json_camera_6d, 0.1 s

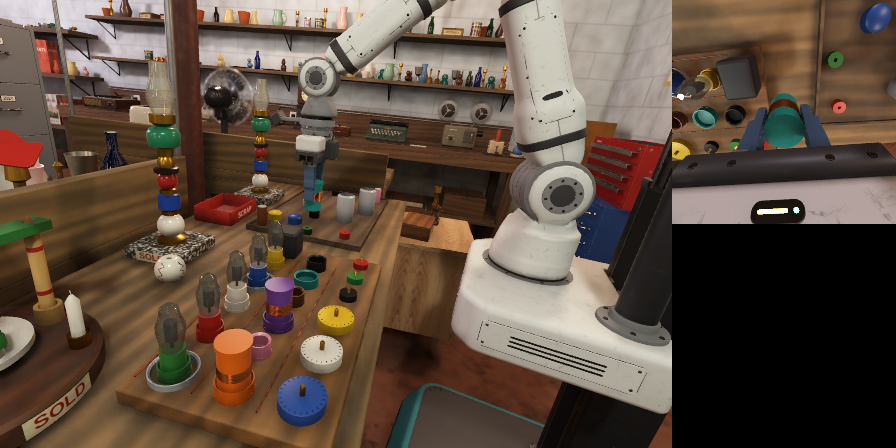R -49 -66 732, -8 93 35, 25 -32 91, 38. Camera 340, 9 -93 -35
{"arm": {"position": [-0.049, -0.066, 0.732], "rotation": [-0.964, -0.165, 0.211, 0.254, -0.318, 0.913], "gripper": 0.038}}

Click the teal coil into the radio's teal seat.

{"arm": {"position": [-0.047, -0.048, 0.679], "rotation": [-0.964, -0.162, 0.211, 0.253, -0.312, 0.916], "gripper": 0.000}}
